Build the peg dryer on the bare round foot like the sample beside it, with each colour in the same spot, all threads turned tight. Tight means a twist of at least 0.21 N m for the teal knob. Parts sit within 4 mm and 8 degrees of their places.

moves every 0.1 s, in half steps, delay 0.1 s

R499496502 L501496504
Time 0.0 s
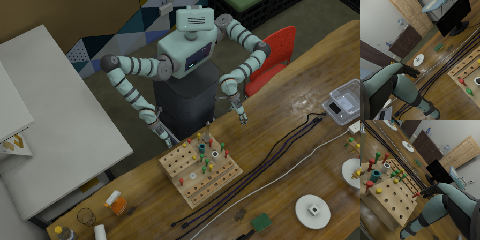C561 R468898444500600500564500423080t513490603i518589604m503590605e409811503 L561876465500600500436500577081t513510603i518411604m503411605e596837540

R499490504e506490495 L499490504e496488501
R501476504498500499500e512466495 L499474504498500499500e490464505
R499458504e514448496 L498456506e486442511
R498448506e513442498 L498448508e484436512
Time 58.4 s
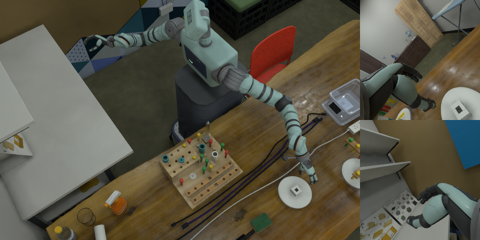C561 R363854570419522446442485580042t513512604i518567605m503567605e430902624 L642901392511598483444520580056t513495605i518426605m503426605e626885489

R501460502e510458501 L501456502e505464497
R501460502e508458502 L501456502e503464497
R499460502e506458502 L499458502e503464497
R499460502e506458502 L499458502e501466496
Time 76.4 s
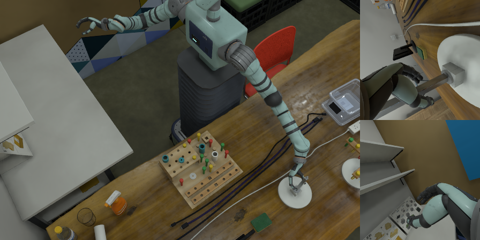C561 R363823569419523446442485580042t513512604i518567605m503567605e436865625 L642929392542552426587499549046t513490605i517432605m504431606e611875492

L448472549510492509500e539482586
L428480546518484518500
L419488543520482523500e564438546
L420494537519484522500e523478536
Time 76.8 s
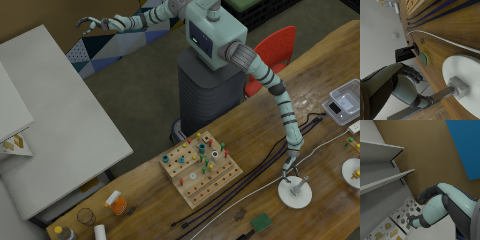C561 R363823570419522446442485580042t513512604i518567605m503567605e436865625 L632925401544560433584500554046t513490605i517432605m504431606e620871508

L426494531519486520500e475528536
L431492528519484520500e453546534
L418492537522478523500
L399494548529472529500
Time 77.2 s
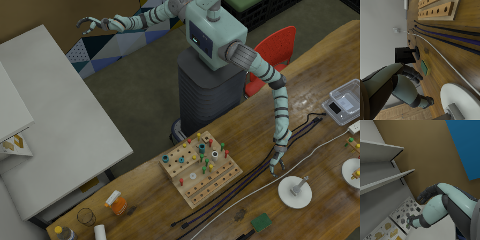C561 R363823569419523446442485580042t513512604i518567605m503567605e436865625 L616924410540575448576504565046t513490605i517432605m504431606e618873516

L389492553532470532500e460528517
L387492552532470532500e494502505
L387496552531470536500e499500502
L387496552526472541500e499500504
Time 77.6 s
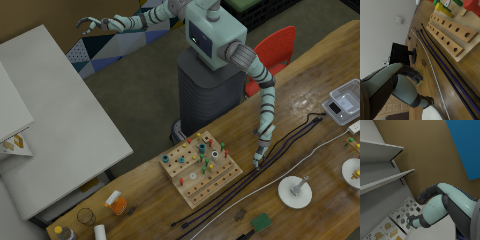C561 R363823570419523446442485580042t513512604i518567605m503567605e436865625 L592923422530592475559502580046t513490605i517432605m504431606e608880521

L386496554521472544500e504496507
L388498557516472544500e507494512
L387498559514472546500e502496513
L387498559513472548500e497498516
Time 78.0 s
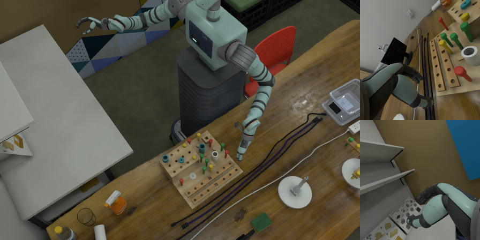C561 R363823569419523446442485580042t513512604i518567605m503567605e436865625 L567923434504600494539504592046t513490605i517432605m504431606e608880523

L387500559513472548500e491502516
L389502559514472546500e482506518
L394504555514472544500e478510519
L404510551513474541500e474510519
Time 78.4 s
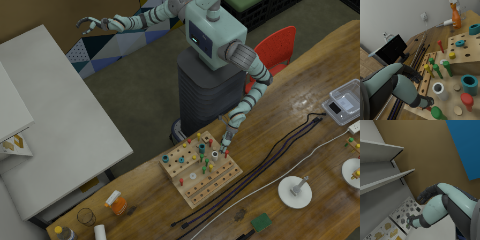C561 R363823570419523446442485580042t513512604i518567605m503567605e436865625 L541923447471596500516504599046t513490605i517432605m504431606e605881528

L434526533509484528500e483506508
L469540514e499504489
L491532502e506502485
L501512498
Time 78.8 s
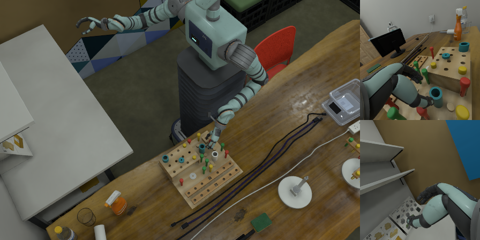C561 R362823570419523446442485580042t513512604i518567605m503567605e436865625 L526928455453588501503500600046t513490605i517432605m504431606e601882529

hold
hold
L502498501499500502500
hold
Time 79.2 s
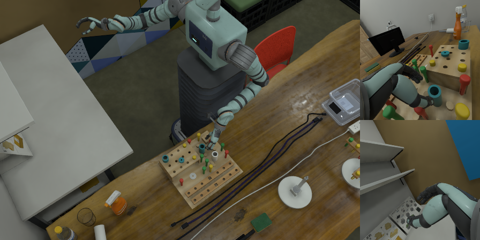C561 R363823569419523446442485580042t513512604i518567605m503567605e436865625 L526930455453588502503500600046t513490605i517432605m504431606e601883528

L496506499500500500500e500502492
L484530497e497508474
L474548495e492512464
L471552498e487512467
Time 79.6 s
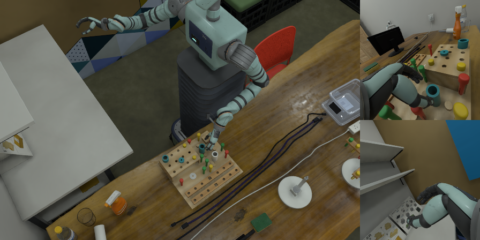C561 R363823570419523446442485580042t513512604i518567605m503567605e436865625 L523935455452588502503500600046t513490605i517432605m504431606e600884524

L479540500e488510476
L489520501
hold
L502496501
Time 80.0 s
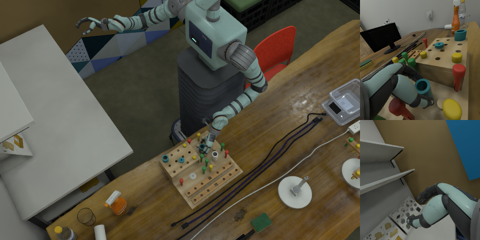C561 R362823569419523446442485580042t513512604i518567605m503567605e436865625 L519942455452588502503500600046t513490605i517432605m504431606e599886521

hold
hold
hold
L503498497
hold
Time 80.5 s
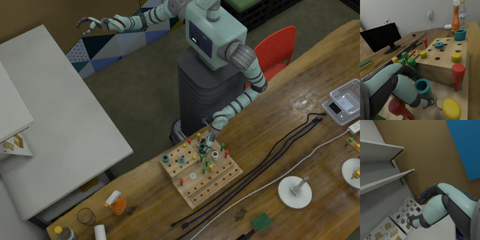C561 R363823570419523446442485580042t513512604i518567605m503567605e436865625 L519942455452588502503500600046t513490605i517432605m504431606e599886521

L502498499
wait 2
Lt500496500i500504500m500505500
Lt500490500i500510500m500511500
Lt500498500i500501500m500501500
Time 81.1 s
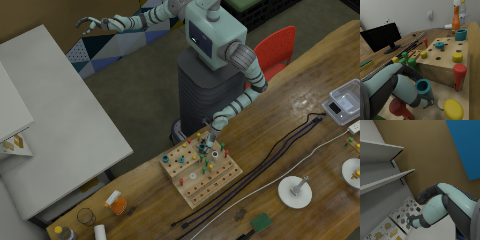C561 R363823570419523446442485580042t513512604i518567605m503567605e436865625 L519942454452588502503500600042t513488605i517434605m504433606e599885520

Lt500492498i500505499m500502499
Lt500497500i500503500m499504500
Lt500495500i500505500
Lt500502500i500499500
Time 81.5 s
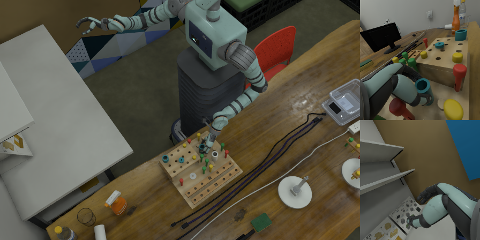C561 R363823570419523446442485580042t513512604i518567605m503567605e436865625 L519942454452588502503500600032t513482604i517438605m504437605e599885520

Lt500494499i500502500m500500499
Lt501487497i500505499m501501499
Lt501483496i500509498m501503498
L501486498t501486497
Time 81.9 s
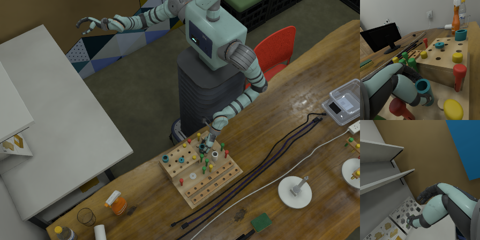C561 R363823570419523446442485580042t513512604i518567605m503567605e436865625 L519942454452588501503500600031t513482604i517439605m503439606e599885520

L501458498t501486497i500510498m500507498
L499426496
L498396491t501485496i499510497e515492490
L508384486500498500500t501484496i499510498e518492482
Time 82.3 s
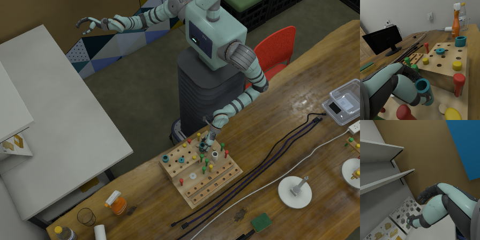C561 R363823569419523446442485580042t513512604i518567605m503567605e436865625 L519934454452588501503500600029t513481604i518440605m504439605e600885520

L529396473500494500500
L554420459500488500500
L582446447499480502500
L603462438500474500500
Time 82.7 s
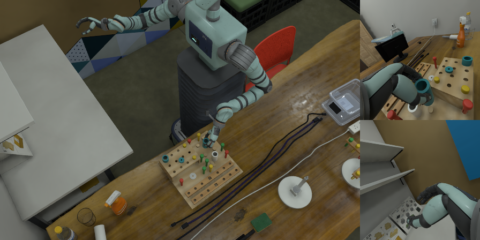C561 R362823570419523446442485580042t513512604i518567605m503567605e436865625 L525912448452588499498500600029t513481604i517440605m503439605e605883517

L612470437500472500500e545468494
L613472435498472499500e545466490
L613472433498472499500e541468489
L613472433498472499500e535468487
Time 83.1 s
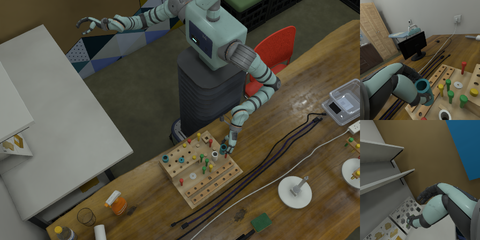C561 R363823570419522446442485580042t513512604i518567605m503567605e436865625 L548905434453588490479500598029t513481604i517440605m503439605e615876515

L615472436500472500500
L614472437500472500500
L615470442499472498500
L618470445499470498500
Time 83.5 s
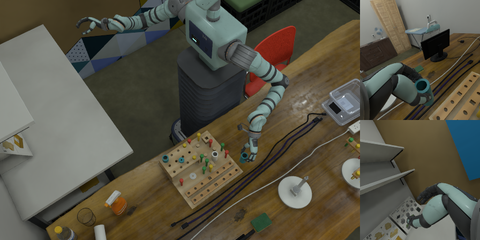C561 R363823569419523446442485580042t513512604i518567605m503567605e436865625 L573899419455587481460499591029t513481604i517440605m503439605e623868512

L620468447498466499500
L618468451498464499500
L619466456501464498500
L622466459501464498500e518472474
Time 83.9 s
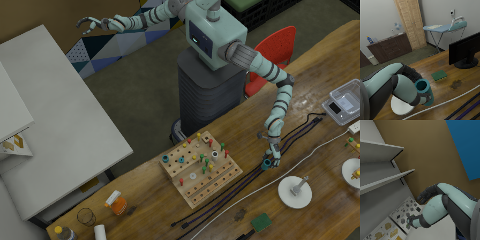C561 R363823569419522446442485580042t513512604i518567605m503567605e436865625 L602891405462587470437499577029t513481604i517440605m503439605e628861506

L624466461499462498500
L623464463499464498500
L619466464501464498500
L605472468501468498500
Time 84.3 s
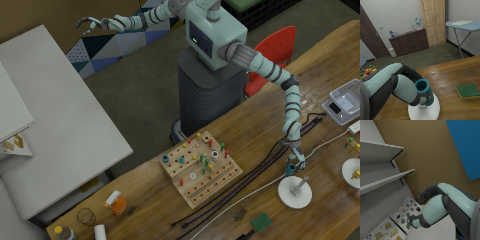C561 R363823569419522446442485580042t513512604i518567605m503567605e436865625 L629884396472588461419499558029t513481604i517440605m503439605e631855499

L573488480499478498500
L543500490499486498500
L518502497
hold
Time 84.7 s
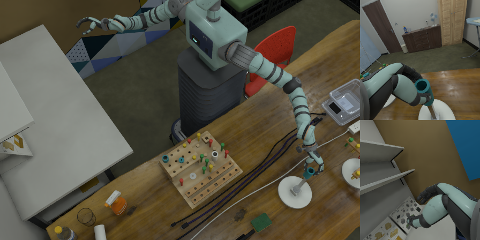C561 R363823569419522446442485580042t513512604i518567605m503567605e436865625 L642882392477588458411500546029t513481604i517440605m503439605e631854496

L499498502
hold
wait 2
L497496503
hold
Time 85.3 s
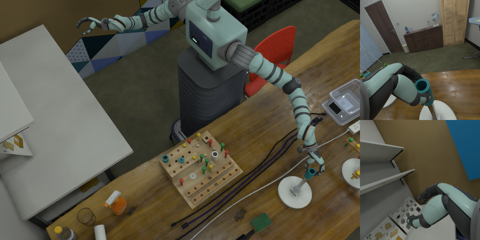C561 R363823569419523446442485580042t513512604i518567605m503567605e436865625 L643882392478588457411500546029t513481604i517440605m503439605e630854495

hold
hold
L500510500
L501522498501500498500
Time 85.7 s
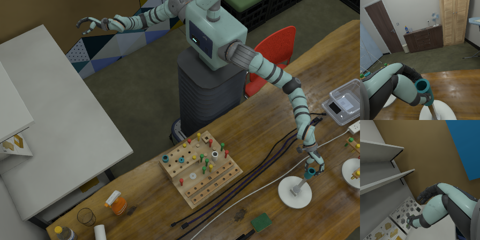C561 R363823569419523446442485580042t513512604i518567605m503567605e436865625 L643882392478588457411500546029t513481604i517440605m503439605e630854496

L501524496
L499522498501500496500
L498518499
L499512502
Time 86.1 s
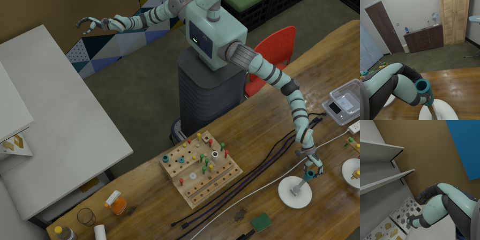C561 R363823569419523446442485580042t513512604i518567605m503567605e436865625 L643888391480589458411502546029t513481604i517440605m503439605e629857495

L499506502
hold
hold
hold
L499526502
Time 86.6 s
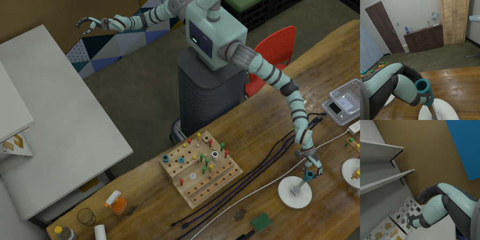C561 R363823569419523446442485580042t513512604i518567605m503567605e436865625 L643890391480589458411502546029t513481604i517440605m503439605e628858495

L499556502
L500576500e482524497
L500588500
L499592502
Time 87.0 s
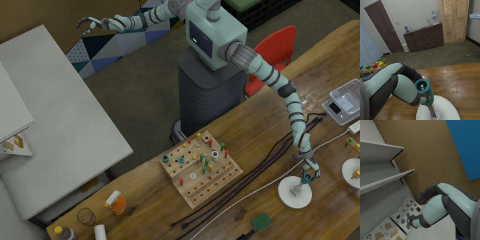C561 R363823569419523446442485580042t513512604i518567605m503567605e436865625 L643901391480589458411502546029t513481604i517440605m503439605e625861495

L499592502
L499588502
L499580502
L499558502
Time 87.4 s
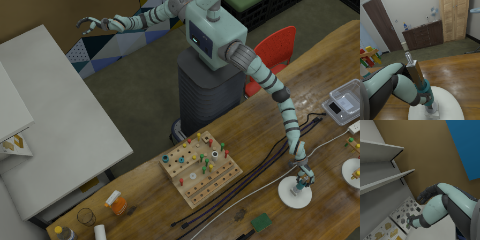C561 R363823569419523446442485580042t513512604i518567605m503567605e436865625 L643922391480589458411502546029t513481604i517440605m503439605e619868492

L499534502
L499514502
hold
hold
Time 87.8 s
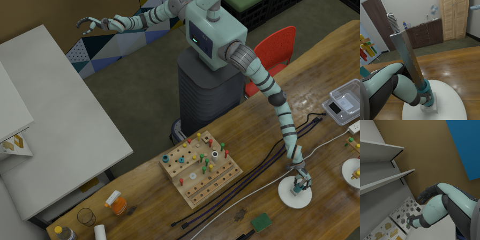C561 R363823569419523446442485580042t513512604i518567605m503567605e436865625 L643932391480589458411502546029t513481604i517440605m503439605e615871489

L499496502
Lt501488497i500508498m500504499
Lt500496500i500503500m500501500
Lt500501500i500499500m500499500
Lt500501500i500498500m500499500
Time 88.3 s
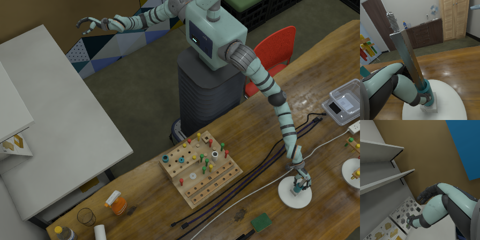C561 R363823569419523446442485580042t513512604i518567605m503567605e436865625 L643932391480589458411502546030t513482605i518439605m503439605e615871489

Lt500501500i500498500m500498500
Lt500502500i500498500m500497500
Lt500506500i500495500m500494500
Lt500507500i500494500
Lt500505500
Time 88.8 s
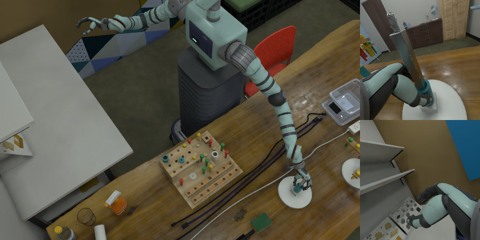C561 R363823569419523446442485580042t513512604i518567605m503567605e436865625 L643932391480589458411502546039t513486605i518435606m503434605e615871489

hold
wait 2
L501492504
L506470514
L510442522
